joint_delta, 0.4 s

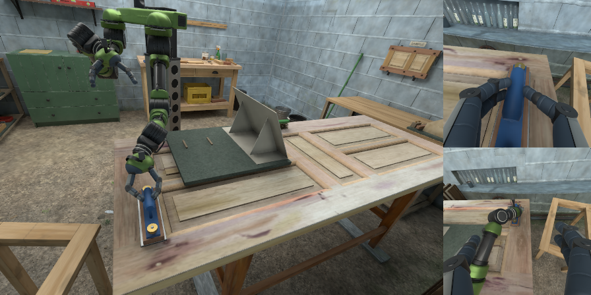R joints -50 64 63 53 -86 69, 495 463 1160, 32 75 -57, 92 -39 0, 124, tips 0 -71 146, 12 70 147, -12 70 146. L joints 48 39 62 37 -48 70, 627 799 886, 37 75 -54, 89 -46 -4, 18, tips 0 16 142, 12 -17 145, -12 -21 146. Torso joints 496. Base. Camera 904 1234 1373, -73 -47 -51, -58 81 10

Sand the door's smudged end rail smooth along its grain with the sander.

R500501499500499500501t500500500i500501500m500500500 L505522449521513475485t500476488i500520492m500523491 B500500500
